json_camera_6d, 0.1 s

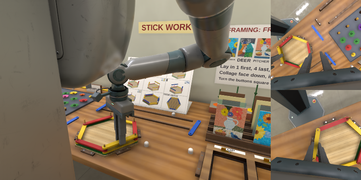R -56 186 679, 1 95 32, -54 -26 80, 17. L -229 -26 849, 1 95 32, -54 -27 80, 36. Base. Camera 440, -1 -95 -32
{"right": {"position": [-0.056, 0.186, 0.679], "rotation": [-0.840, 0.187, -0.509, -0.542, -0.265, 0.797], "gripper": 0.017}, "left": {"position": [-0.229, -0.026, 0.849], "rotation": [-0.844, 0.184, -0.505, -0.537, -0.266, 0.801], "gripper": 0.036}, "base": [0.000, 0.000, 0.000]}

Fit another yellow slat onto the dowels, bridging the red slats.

{"right": {"position": [-0.055, 0.193, 0.681], "rotation": [-0.840, 0.187, -0.509, -0.542, -0.266, 0.797], "gripper": 0.000}, "left": {"position": [-0.229, -0.026, 0.849], "rotation": [-0.844, 0.183, -0.503, -0.536, -0.267, 0.801], "gripper": 0.036}, "base": [0.000, 0.000, 0.000]}
